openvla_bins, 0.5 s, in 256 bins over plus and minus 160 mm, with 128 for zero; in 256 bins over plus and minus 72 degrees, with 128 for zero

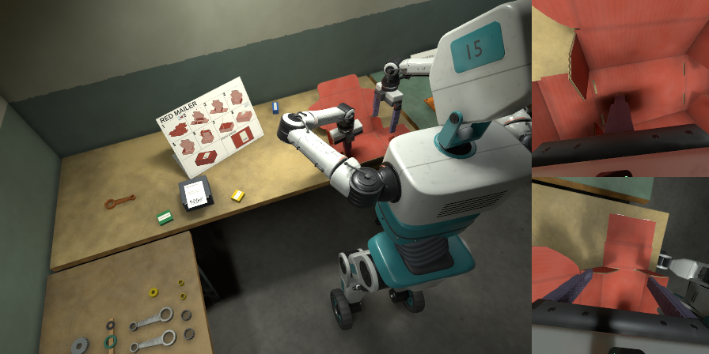R 529 -249 1380, 12 71 70, 28 65 -71, 128. L 375 -116 1402, 27 52 81, 92 -40 -5, 0. Base. Camera 1895, -7 -60 -80

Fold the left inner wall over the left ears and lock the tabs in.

135 150 115 126 129 128 254 128 128 128 128 128 128 0 128 128 128
